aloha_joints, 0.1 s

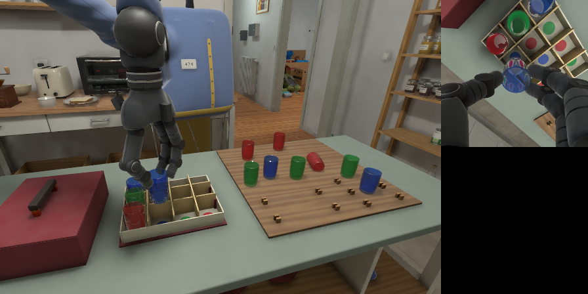R joints 126 43 -129 105 -71 21 20, 763 -331 149, 1 -1 -100, -60 80 -1, 33, tips 0 -28 176, 15 28 178, -15 27 178. Torso joints 601. Base. Camera 1199 -387 404, -82 39 -42, 42 91 1
[2.193, 0.746, -2.246, 1.824, -1.246, 0.359, 0.341, 0.22, 0.000, -0.028, 0.176, 0.015, 0.028, 0.178, -0.015, 0.027, 0.178, 0.601, 0.000, 0.000, 0.000]

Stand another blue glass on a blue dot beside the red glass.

[2.188, 0.751, -2.245, 1.826, -1.240, 0.353, 0.341, 0.12, 0.000, -0.020, 0.174, 0.015, 0.020, 0.175, -0.015, 0.022, 0.176, 0.601, 0.000, 0.000, 0.000]
